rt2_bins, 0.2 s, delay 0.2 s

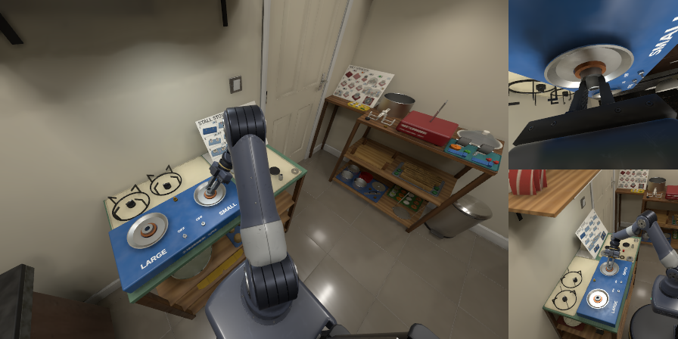R 512 -61 106, 3 71 -71, -100 4 0, 22. Base. Camera 3 100 729, 54 -46 -71, -64 -76 0

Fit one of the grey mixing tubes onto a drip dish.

0 128 128 128 128 128 128 168 128 128 128
